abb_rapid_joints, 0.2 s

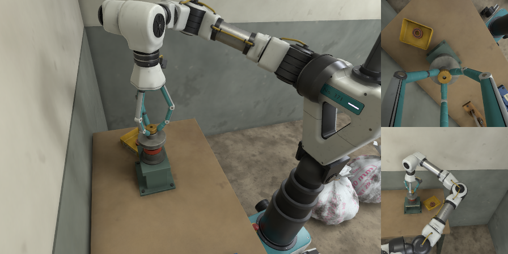R joints 115 50 -95 93 -77 99 118, 537 -217 221, 0 0 -100, -25 97 0, 26, tips 0 -20 199, 17 10 199, -18 9 199. Torso joints 293. Camera 665 283 648, -35 -69 -63, -91 41 6
MoveAbsJ [114.5,50.0,-95.3,92.6,-77.1,99.2,118.4], vmax, fine, tool0;
g_MoveTo 26.2;
Set_thumb [0.0,-19.5,198.7];
Set_index [16.6,9.6,198.9];
Set_middle [-17.7,8.9,199.0];
Set_torso [293.3];

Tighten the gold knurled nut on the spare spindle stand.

MoveAbsJ [116.1,49.9,-97.6,92.6,-76.1,98.2,155.6], vmax, fine, tool0;
g_MoveTo 12.0;
Set_thumb [0.0,-16.6,197.7];
Set_index [13.6,7.6,197.9];
Set_middle [-14.7,6.9,198.0];
